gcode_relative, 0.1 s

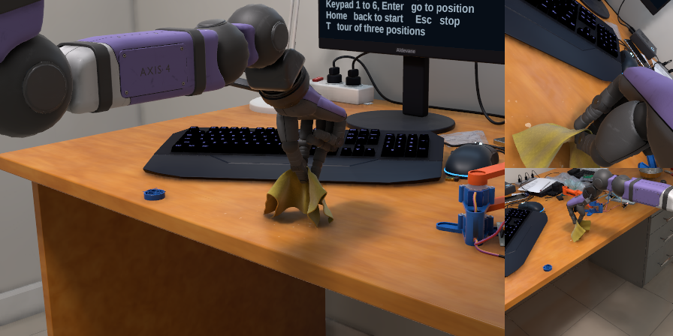R 515 69 67, 6 -1 -100, 98 19 6, 0, tips 14 38 122, 24 48 119, 5 49 123, -8 28 64, -17 31 56. Camera -297 -702 368, 65 71 -26, 73 -68 -3

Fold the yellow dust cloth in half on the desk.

G4 P0
